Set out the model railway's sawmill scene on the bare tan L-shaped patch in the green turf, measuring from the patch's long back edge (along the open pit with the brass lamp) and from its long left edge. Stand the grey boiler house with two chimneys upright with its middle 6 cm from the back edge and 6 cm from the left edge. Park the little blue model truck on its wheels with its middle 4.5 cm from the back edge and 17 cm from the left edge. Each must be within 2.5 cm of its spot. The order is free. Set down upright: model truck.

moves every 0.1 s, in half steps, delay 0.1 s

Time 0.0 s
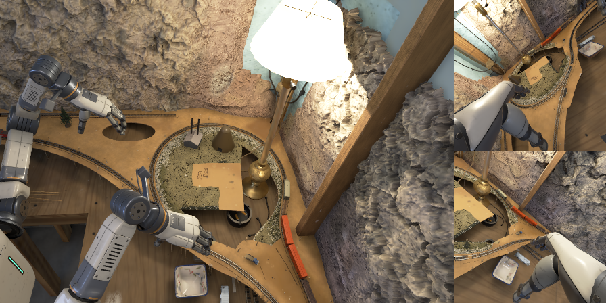C547 R495685343500600500599500512096t515488623i521606624m504606625r487607622l472604602e441671289 L426675424500600500401500488096t515512623i521394624m504394625r487393622l472396602e366681433

hold
Lm500502500
Li498500500m500519499r500511501l500502501
Li496500500m500544485r500542494l502524507
Li495500500m501556462r502564467l506554496
Li496500500m502543456r503553448l507562468
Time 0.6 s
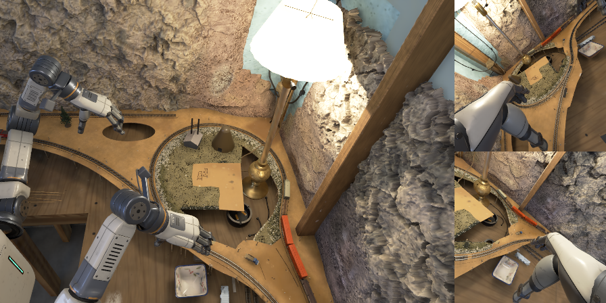C547 R495685343500600500599500512096t515488623i521606624m504606625r487607622l472604602e441671289 L426675424500600500401500488087t515512623i518395624m504426618r487420621l473409608e366681433

Lm502520467r502525452l504540454
Lm501505486
Lm501501493l501500485
Lm500500495r500500498l501500497
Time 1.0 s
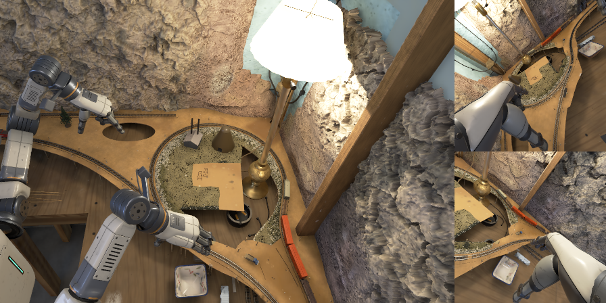C547 R495685343500600500599500512096t515488623i521606624m504606625r487607622l472604602e441671289 L426675424500600500401500488071t515512623i515395624m506457579r490460568l478461564e366681433

Lr500500499l501500498
L501502506498496499500
L501506511495492496500l500500498
L502508517493488497500l500500498e492512504
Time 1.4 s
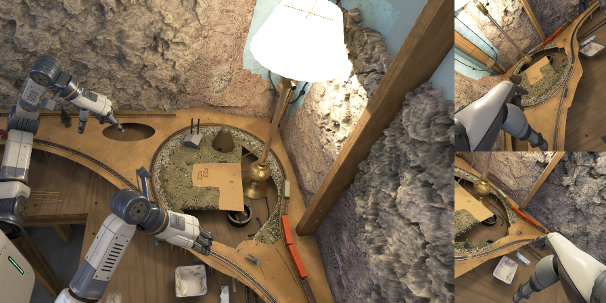C547 R495685343500600500599500512096t515488623i521606624m504606625r487607622l472604602e441671289 L426675425500600499401500486072t515512623i515395624m506457574r490460566l479461562e366681433

L504512524489484494500e489516504
L506516528486480492500e488522506
L509520530485478490500e491530508
L514524534482476491500e491532508
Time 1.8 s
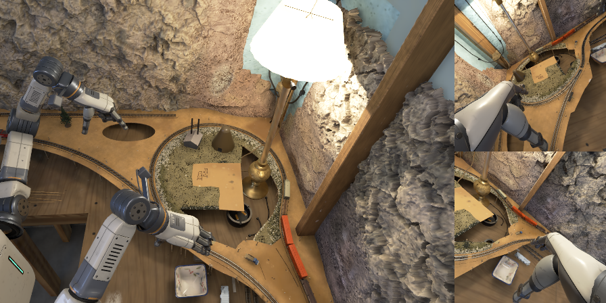C547 R495685343500600500599500512096t515488623i521606624m504606625r487607622l472604602e441671289 L427678430506599491404503473072t515512623i515395624m506457574r490460566l478461560e364685434

L519528534480476489500e495538509
L525530530479476488500e502542510
L533534526479476488500e508542509
L539534521479478488500e511538509
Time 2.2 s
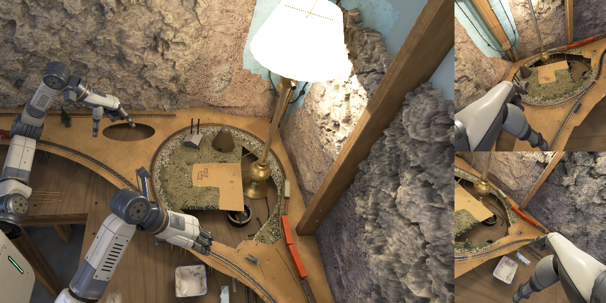C547 R495685343500600500599500512096t515488623i521606624m504606625r487607622l472604602e441671289 L433684436517596477410506456072t515512623i515395624m506457574r490460566l478461560e363693437

L546532514479480488500e519540508
L550528505479484488500e529536505
L557526497480486489500e530532504
Re501496498 L561518488485490490500e534524502
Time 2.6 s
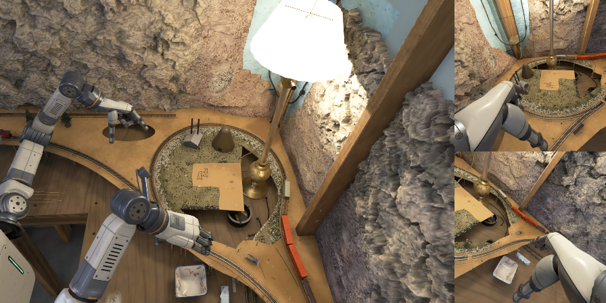C547 R495685344500600500599500512096t515488623i521606624m504606625r487607622l472604602e441671289 L444691438529589465418505443072t515512623i515395624m506457574r490460566l478461560e367702438

L562512481488492490500e540520504
Re499500502 L564506472488494490500e541516500
L558502470489494491500e537510502
L549496471492496491500e533504501
